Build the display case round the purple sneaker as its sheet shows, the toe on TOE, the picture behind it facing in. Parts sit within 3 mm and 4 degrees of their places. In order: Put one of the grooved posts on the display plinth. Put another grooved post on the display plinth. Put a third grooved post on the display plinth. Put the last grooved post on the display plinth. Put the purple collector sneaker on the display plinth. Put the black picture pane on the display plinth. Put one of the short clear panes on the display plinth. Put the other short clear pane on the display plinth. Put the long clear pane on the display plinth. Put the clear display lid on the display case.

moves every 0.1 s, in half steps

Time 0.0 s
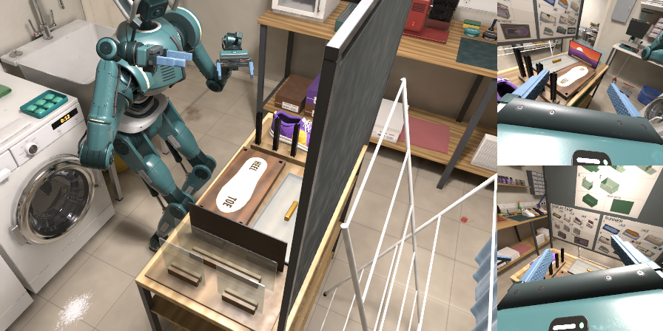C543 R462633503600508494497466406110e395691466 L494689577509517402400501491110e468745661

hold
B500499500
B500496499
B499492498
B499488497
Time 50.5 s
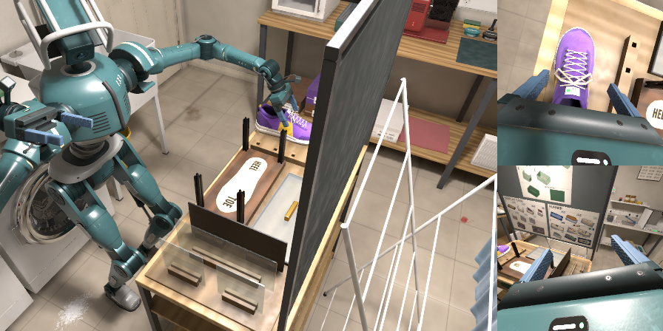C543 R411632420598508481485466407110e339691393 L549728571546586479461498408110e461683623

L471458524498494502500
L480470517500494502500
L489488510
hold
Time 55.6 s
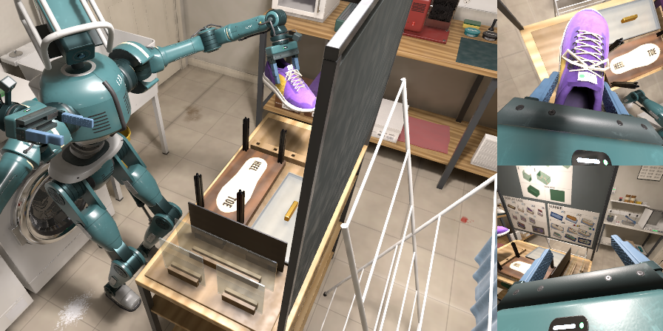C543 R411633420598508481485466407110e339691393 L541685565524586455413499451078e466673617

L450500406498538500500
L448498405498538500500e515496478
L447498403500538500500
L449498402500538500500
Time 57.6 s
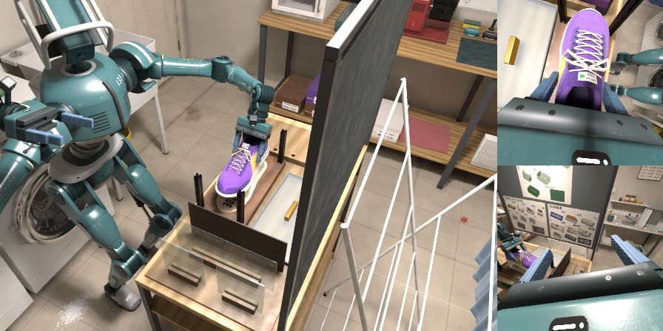C543 R411632420598508481485466407110e340691393 L504719495477586454410500544078e480687585

L500526500
L500512500
L500504500
L500504500
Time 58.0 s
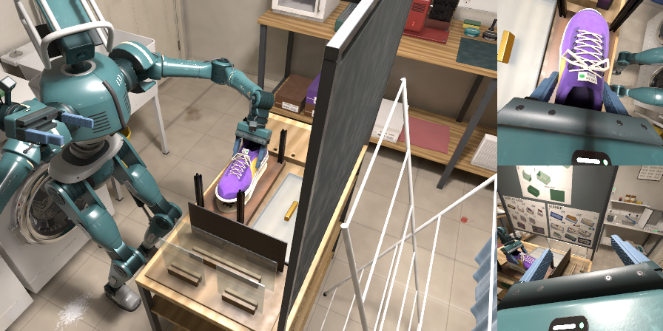C543 R411633420598508481485466407110e340691393 L504723495478586454410500544078e480689585

hold
L500502502
L498502500
L500502500
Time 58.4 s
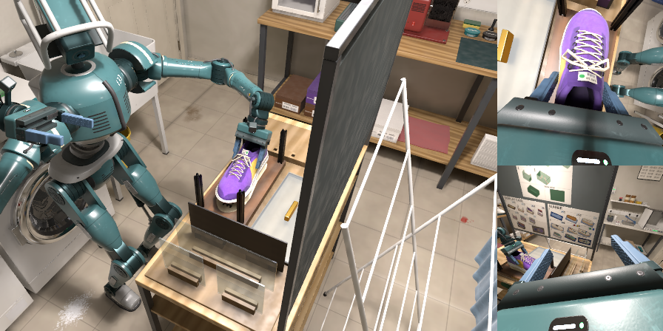C543 R411633420598508481485466407110e340691393 L504724495478586454410500544078e479689585

L500500500
hold
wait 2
L500500502
L500504502
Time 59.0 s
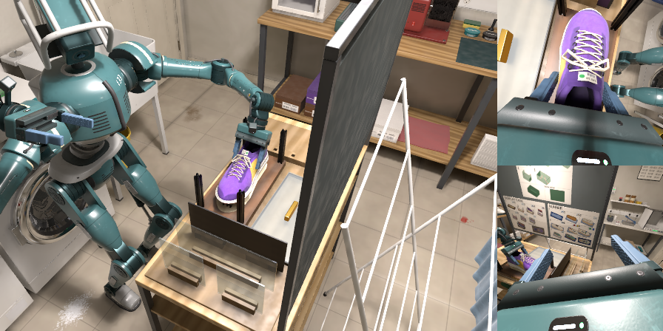C543 R411633420598508481485466407110e340691393 L504725495478586454410500544078e479689585

L500508502
L500510502
L500510502
L500510502
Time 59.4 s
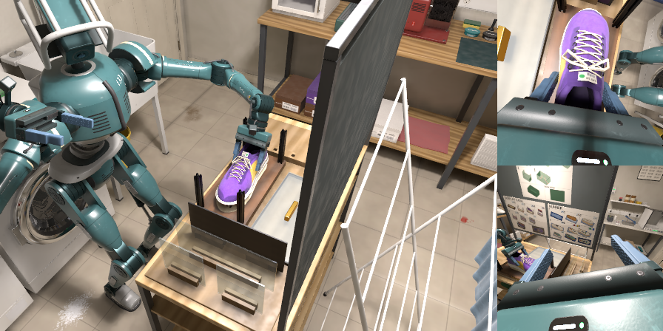C543 R411633420598508481485466407110e340691393 L504727496477586455410500544078e479690585

L500508502
L500508500
L500510500
L498510500500500502500
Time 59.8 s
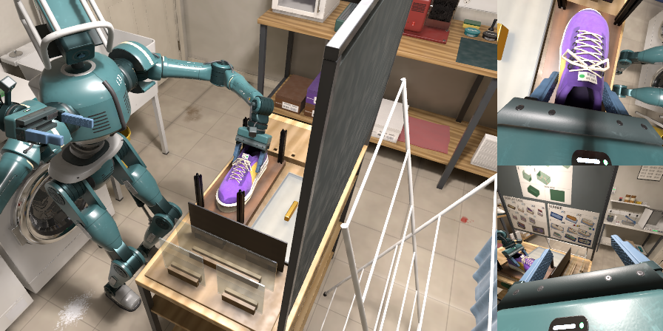C543 R411633420598508481485466407110e340691393 L504730496478586454410500544078e479691585

L500510500
L500506500
hold
hold
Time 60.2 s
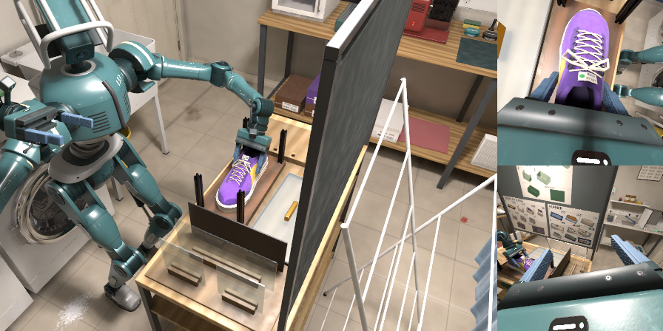C543 R411633420598508481485466407110e340691393 L504731496477586455410500544078e479692585

L500498500
hold
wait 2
L500498500500500500514
L500500500
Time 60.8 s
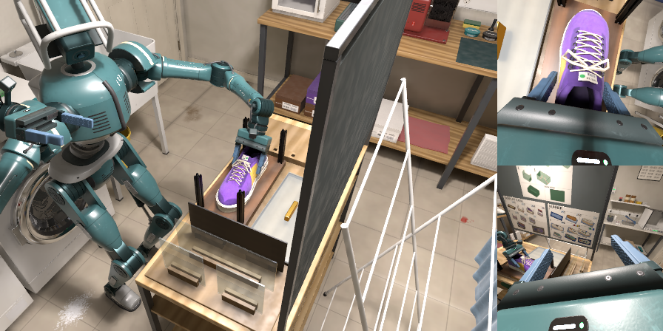C543 R411633420598508481485466407110e340691393 L504731496477586455410500544082e479692585

hold
hold
hold
hold
R500500500500500500460 L500484502500500500518
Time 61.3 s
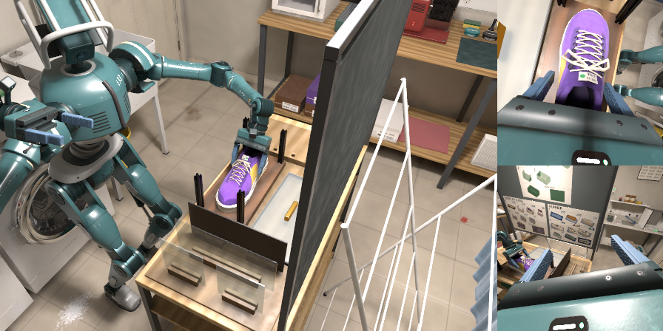C543 R411633420598508481485466407110e340691393 L504731496477586455410499544092e479692585

R500500500500500500460 L503464506
R500500500500500500460 L505438509
R500500500500500500460 L506420513
R500500500500500500460 L509408517
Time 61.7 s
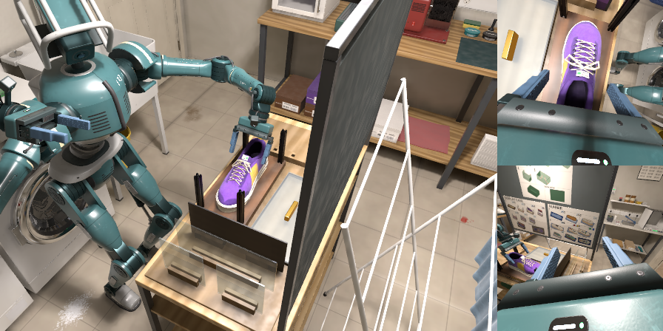C543 R411633420598508481485466407080e340691393 L505719498477586455410500544110e480687586

R500500500500500500460 L509406517
R500500500500500500464 L511410517
L508418515
L506438513
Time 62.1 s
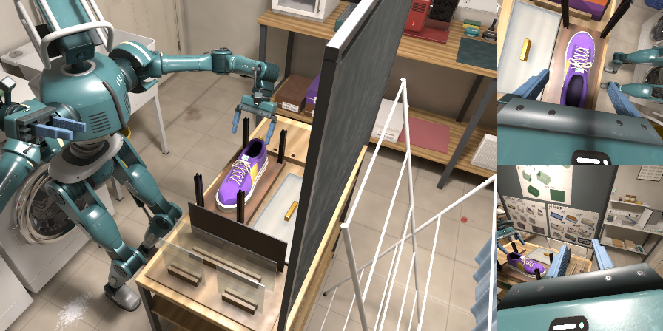C543 R411633420598508481485466407040e340691393 L507699502477586455410500544110e480679586

L503458510
L503478504
hold
L500500500
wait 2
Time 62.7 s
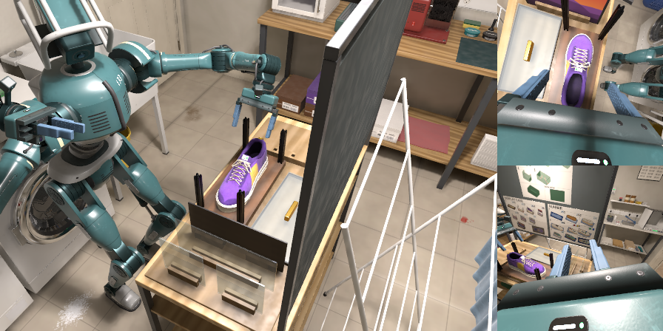C543 R411633420598508481485466407035e340691393 L507695503477586455410500544110e481677585

B501501501
B503505503
B505512507
B508518511
